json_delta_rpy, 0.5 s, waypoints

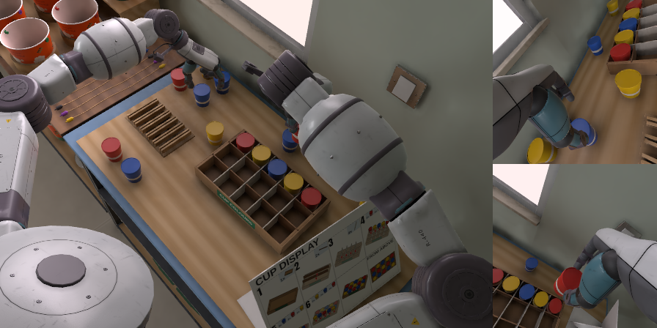R 754 -114 377, 0 0 -100, 95 -30 0, 31, tips 22 21 153, 22 91 155, 9 55 81. L 929 283 119, 0 -1 -100, -45 90 -1, 48, tips 21 -11 153, 22 -104 155, 9 -54 93. Camera 112 -285 1169, 49 24 -84, 48 -88 2

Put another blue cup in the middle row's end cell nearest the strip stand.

{"right": {"position": {"x": -10.6, "y": 111.4, "z": -41.7}, "rotation": {"roll": 0.0, "pitch": 0.1, "yaw": -17.7}, "grip": 0.14, "thumb": {"thumb_x": -0.4, "thumb_y": 6.3, "thumb_z": -0.3}, "index": {"index_x": 0.4, "index_y": -6.4, "index_z": -0.9}, "middle": {"middle_x": 0.0, "middle_y": -0.4, "middle_z": 0.7}}, "left": {"position": {"x": 10.7, "y": 25.7, "z": -15.8}, "rotation": {"roll": 0.4, "pitch": -0.1, "yaw": 0.1}, "thumb": {"thumb_x": 0.2, "thumb_y": 0.3, "thumb_z": 0.0}, "index": {"index_x": 0.0, "index_y": -0.1, "index_z": 0.0}, "middle": {"middle_x": 0.0, "middle_y": 0.0, "middle_z": 0.1}}}
